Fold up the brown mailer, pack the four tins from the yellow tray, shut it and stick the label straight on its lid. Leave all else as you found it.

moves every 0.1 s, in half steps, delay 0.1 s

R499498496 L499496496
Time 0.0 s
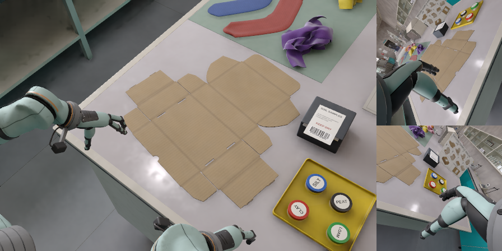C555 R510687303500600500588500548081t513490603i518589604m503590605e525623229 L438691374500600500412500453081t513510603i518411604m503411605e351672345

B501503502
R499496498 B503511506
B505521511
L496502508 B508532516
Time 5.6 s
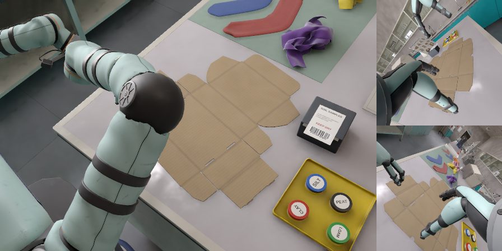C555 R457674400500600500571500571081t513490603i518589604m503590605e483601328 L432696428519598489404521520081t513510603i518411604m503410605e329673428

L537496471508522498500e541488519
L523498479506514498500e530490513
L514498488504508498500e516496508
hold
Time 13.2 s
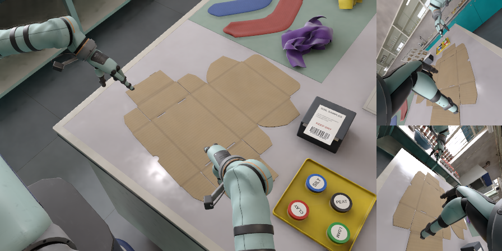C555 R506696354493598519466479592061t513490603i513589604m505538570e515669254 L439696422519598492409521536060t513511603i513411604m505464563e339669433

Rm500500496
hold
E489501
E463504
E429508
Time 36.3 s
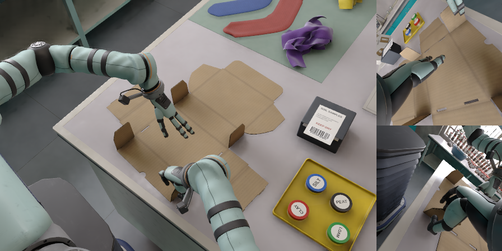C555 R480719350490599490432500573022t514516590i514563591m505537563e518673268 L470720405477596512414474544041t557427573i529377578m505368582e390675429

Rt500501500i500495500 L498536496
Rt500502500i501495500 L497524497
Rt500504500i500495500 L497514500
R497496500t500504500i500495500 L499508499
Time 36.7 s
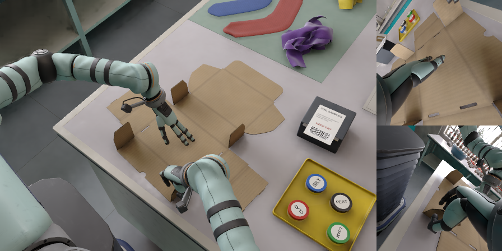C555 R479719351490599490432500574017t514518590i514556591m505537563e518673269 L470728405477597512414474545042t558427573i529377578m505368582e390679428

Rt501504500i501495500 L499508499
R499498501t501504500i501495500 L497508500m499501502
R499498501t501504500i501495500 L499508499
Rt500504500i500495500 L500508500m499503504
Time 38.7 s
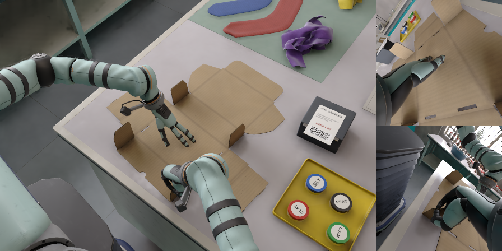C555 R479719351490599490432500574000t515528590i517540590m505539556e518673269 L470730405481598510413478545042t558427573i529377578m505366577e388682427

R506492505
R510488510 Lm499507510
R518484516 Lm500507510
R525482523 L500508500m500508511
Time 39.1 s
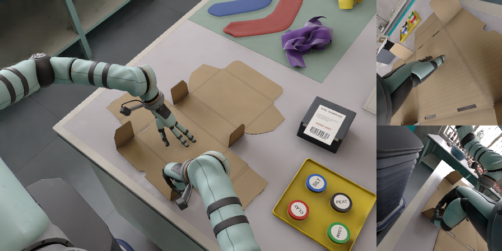C555 R480717352490599490432500573000t515528590i517540590m505539555e518672270 L470730404481598510413478545043t558427573i529377578m504366578e388682427

R529484527
R531486532i502494495m500499499 Lm501510513
R532488533 Lm502511514
R534496534 Lm504512515
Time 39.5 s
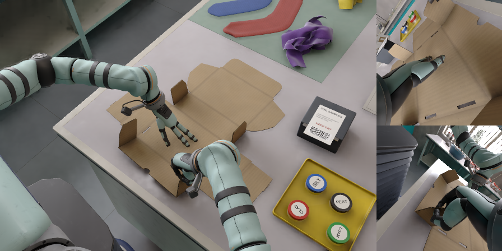C555 R486714358489599490432500573000t515529590i516541591m505539554e519671275 L471730405480598510413478544043t558427573i529377578m502365577e389682427

R535504536
R535512533 Lm505513516
R531518529 Lm506514516
R522520523 Lm506514516
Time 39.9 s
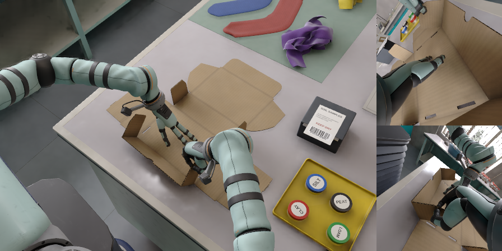C555 R493714365489599490432500573000t515529590i516541590m505538554e519671282 L471730404481598510413478544043t558427573i529377578m502365578e389682427

R516520518 Lm506515516
R512516511 Lm506515517
R506512505 Lm506516517
R501508501
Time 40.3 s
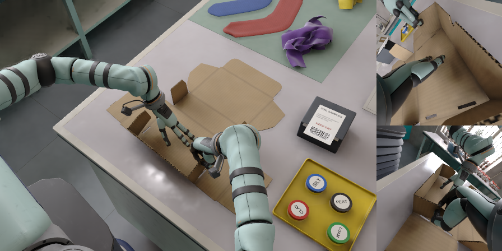C555 R498717370489599490432500573000t514529589i516541590m505538553e518673286 L471730405481598510413478544043t558427573i529377578m503366579e389682427

Lm506517518
Rt501508497i502492495m500500499
Lm507518518
hold
R493500496t501504499i501496498
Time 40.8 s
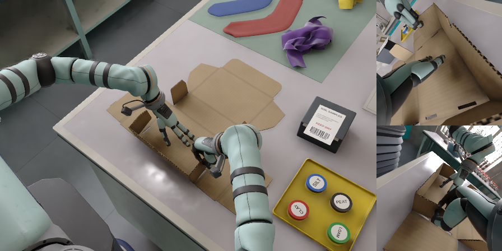C555 R498717370490599491432500574000t514529589i516541590m505538553e518673286 L471730404481598510413479544042t558427573i529377578m503366580e389682427

R484490488t500500499i500499500m500500501 Lm507519518
R480484481t500499500i500501500 Lm507519519
R478480477t500498500i499502500
R491466489505500494500t500498500i500503500 Lm507519519
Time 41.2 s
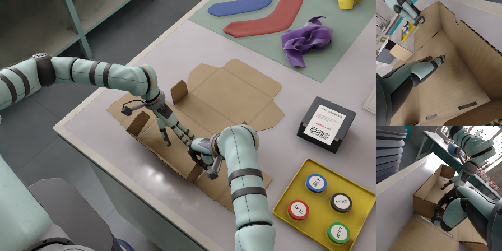C555 R496716368490599491432500574000t515528589i517541590m505538553e518672284 L471730404481598510413479544042t558427573i529377578m504367580e388682427

R517448514514500485500t500497500i500503500 Lm507520519
R539448537516500482500t499492501i498512501m500500502
R554464551515500484500t499488502i497517501m500499506
R561482560512500487500m500499506
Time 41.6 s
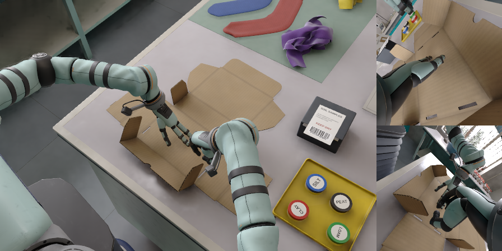C555 R500706370498600499432500574006t514524589i516547590m505538554e520668283 L471729404481598510413479544042t558427573i529377578m504368581e388682427

R566494564510500490500t500497500m500499505 Lm507520518
R566500567508500488500m500499503
R567502569509500487500i500501500m500500502
R564510566511502488500t500501500
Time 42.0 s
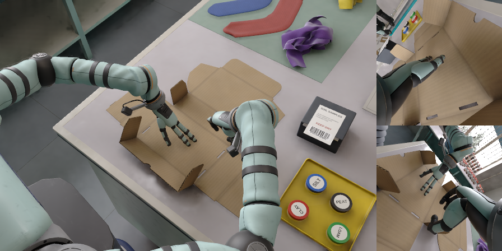C555 R515705385507600507432500573020t514516591i514561591m505537561e518668296 L471729404481598510413479544042t558427573i529377578m505368582e388682427

R558524558511502485500m500500501
R542526542508500488500 Lm507520519
R518512519
Lm506520519
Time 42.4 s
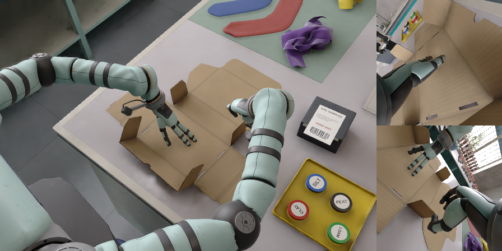C555 R528709398514598513432500573019t514517591i514561591m505537562e513669309 L471730405482598510413479544042t558427573i529377578m505368581e388682427

hold
R499498499501502499500
Lm506521519
hold
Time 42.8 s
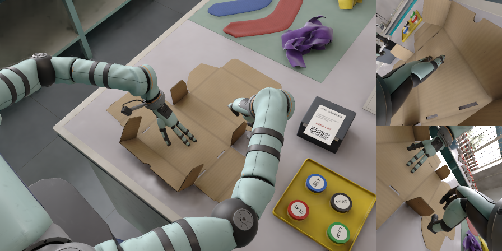C555 R528709398515598514432500574019t514517591i514561591m505536562e513669309 L471729404481598510413479544042t558427573i529377578m505368581e388682427

R499516504500496500500
R505552513500490497500
R503556514500492497500
R499526507
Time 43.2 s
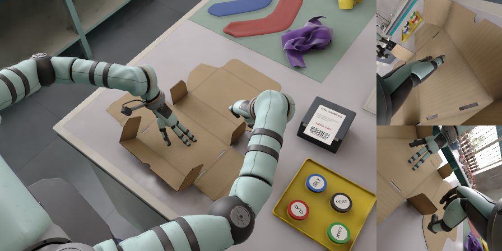C555 R529715400515598515430500571019t514517591i514561591m505536562e510671313 L471729404482598510412479544042t558427573i529377578m505368582e388682427

Lm505520519
hold
hold
hold
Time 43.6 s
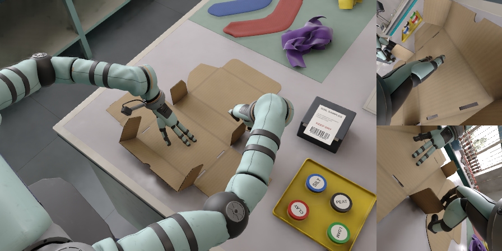C555 R529719401515598515429500570019t514517591i514561591m505536562e509672315 L471729404482598510413479544042t558427573i529377578m505368582e388682427

Rt500503500i500498500
Rt500505500i500495500 Lm505521519
hold
R497498500t501503500i501495500
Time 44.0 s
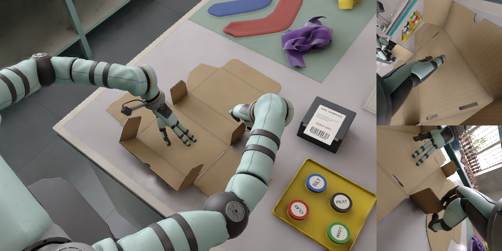C555 R529719401515598515429500571015t514520591i514558591m505536562e509672315 L471729404482598510413479544042t558427573i529377578m505368582e388682427

Ri501495500
R497496500t500502500i500495500 Lm504520518
Rt500502500i500495500
Rt500503500i500495500
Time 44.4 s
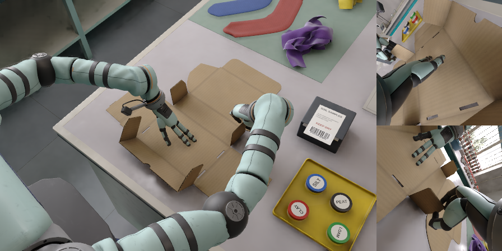C555 R529719401515598515429500571009t514523591i515552591m505536562e509672315 L471729404482598510413479544042t558427573i529377578m505368582e388682427

Rt500503500i500495500
Rt500504500i500495500
Ri500495500
Rt500503500i501495500 Lm505520518
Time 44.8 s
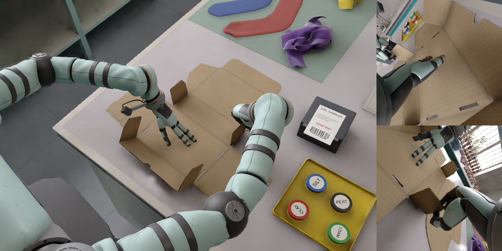C555 R529719401515598515429500571002t514527591i515547592m505536562e509672315 L471729404482598510413479544042t558427573i529377578m505368582e388682427

Rt500504500
Rt500504500
Rt500500499
Rt501503498i501496498m500500499
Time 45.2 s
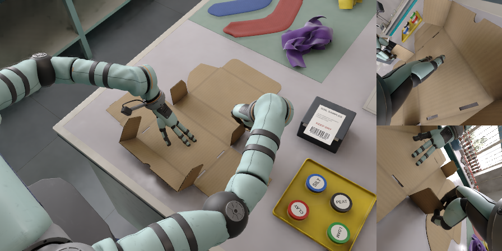C555 R529719401515598515429500571000t514530591i516543592m505536562e509672315 L471729404482598510413479544042t558427573i529377578m505368582e388682427

Rt501506496i501493495m500500497
Rt501509495i501491494
R497496500m500500497
R496496499t501509496m500500497
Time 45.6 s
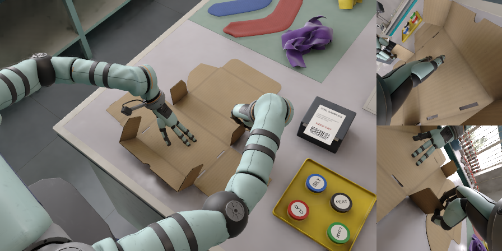C555 R529719401515598515429500571000t515530590i517542591m505536559e509672315 L471729404482598510413479544042t558427573i529377578m505368582e388682427

R497496500i501491494
R497496500m500500497 Lm504519518
hold
R494492497
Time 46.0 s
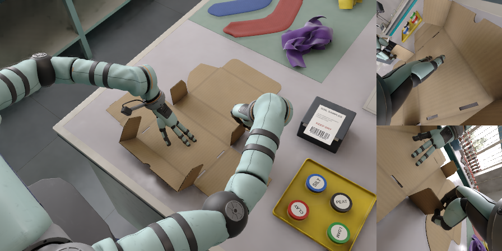C555 R529719401515598515429500570000t514531590i516542592m505537556e509672315 L471729404482598510413479544042t558427573i529377578m505368582e388682427

R487488493m500500498
R483482486
R478482479
R474482473m500501499 Lm504520518
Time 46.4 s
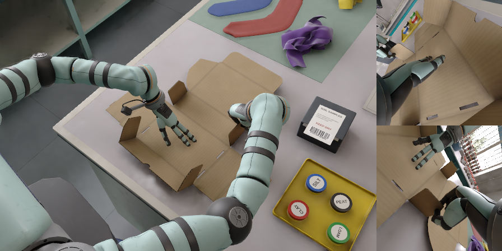C555 R527717399515598515429500571000t514531590i516542592m505537554e510673312 L471729405482598510413479544042t558427573i529377578m506368582e388682427

R471482467
R468488464 Lm501519517
R466492466
R466500466499498501500t502510495i502490493 Lm499517515
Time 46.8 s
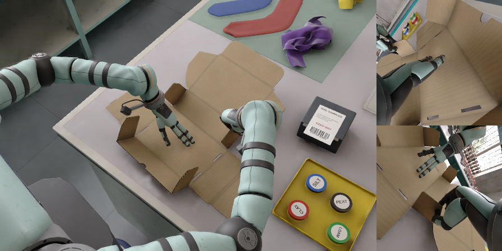C555 R520714392516598515429500571000t514531591i516542592m505538553e514674302 L471729404482598509413480545041t558427573i529377578m511370584e388682427

R468508467 Lm498516515
R471514470 Lm497515515
R474522473 Lm497515515
R478526474 Lm496515515
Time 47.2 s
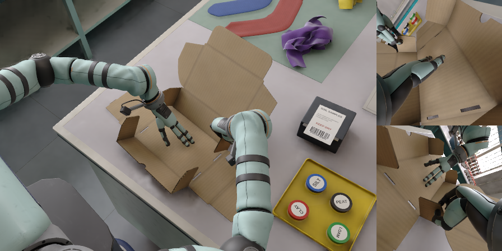C555 R514714386516598516429500570000t513530590i516542592m505538553e516675294 L471729404482598510413480545041t558427573i529377578m510369583e388682427

R482528478 Lm496515515
R487526485 Lm495515515
R490524488 Lm494515515
R494522492 Lm494514514
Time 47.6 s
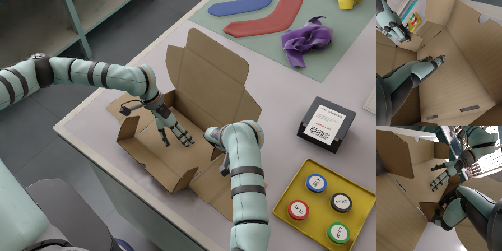C555 R510717381515598515429500570000t514530590i517542591m505538553e516677288 L470729404482598510413479545041t558427573i529377578m508369583e388682427

R498518496 Lm494514514
Lm494514514
Lm494514514
Lm493514514
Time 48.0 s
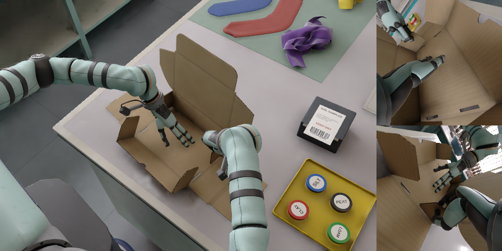C555 R508719380515598515429500570000t514530590i517542591m505538553e516678287 L470729404482598510413480546041t558427573i529377578m506369583e388682427

hold
L496506504m493513513
L495474506505494510500
L489438509503490506500
L468428514498492496500m498504504
L443438517493496488500m503491491
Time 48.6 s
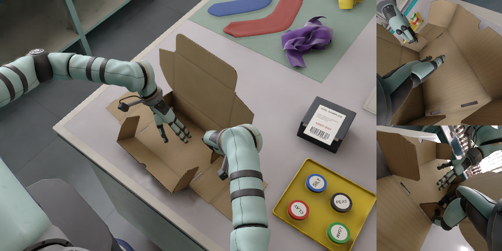C555 R509719380515598515429500570000t514530590i517541591m505538553e516678287 L469723405480598510412478543036t558427573i529377578m500380595e387678429

L424454519490498482500m505488488
Rt503511495i502491495 L414464518488502478500m504491490
R500508500 L412476506487506476500m502496495
L412488492485508478500
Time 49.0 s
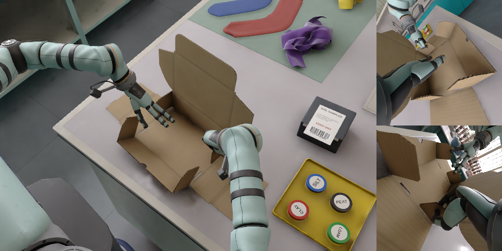C555 R509719380515598515429500570000t514530590i516542591m505538553e516678287 L454712409495600503410494543041t558427573i529377578m504369584e366675435

L416502476487512479500e389518478
L424514461485514478500e398526468
L436526457484516476500e411532460
R503506500 L452542461482518475500e426546453
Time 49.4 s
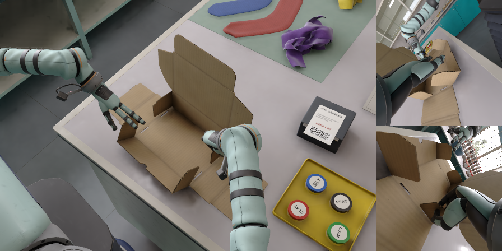C555 R509719380515598515429500570000t514530590i516542591m505538553e516678287 L437712403513599493414515549041t558427573i529377578m505370585e341678430

L475564471479518472500e454570443
L495576479479518472500
L504548487487510482500
L503514494
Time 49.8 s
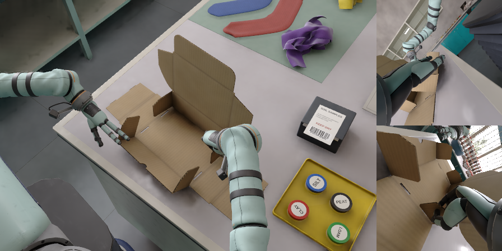C555 R509719380515598515429500570000t514530590i516542591m505538553e516679287 L431725396531592475427540556041t558427573i529377578m505370585e330692418

hold
hold
R496514496500506500500
R488520492500508500500 L500498500
